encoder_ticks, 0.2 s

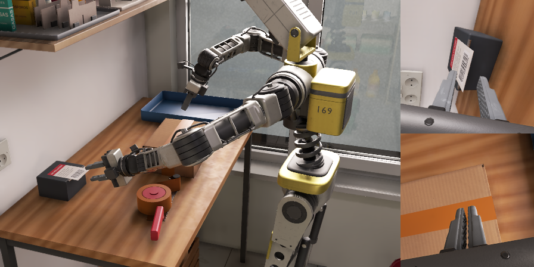R joints 95 27 -94 108 -110 78 -107, 475 -41 181, 42 8 -91, 19 -98 0, 5. L joints 71 66 -105 95 -19 -39 25, 590 393 87, 93 13 -34, -34 -5 -94, 31. Torso joints 487. Base. Camera -324 1486 873, 39 -82 -42, -90 -43 0
3133,2354,974,3277,797,2939,830,5,2855,2794,858,3125,1837,1609,2334,31,487,0,0,2048

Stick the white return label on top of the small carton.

3133,2354,974,3277,797,2939,830,7,2855,2768,865,3079,1845,1630,2334,31,487,0,0,2048
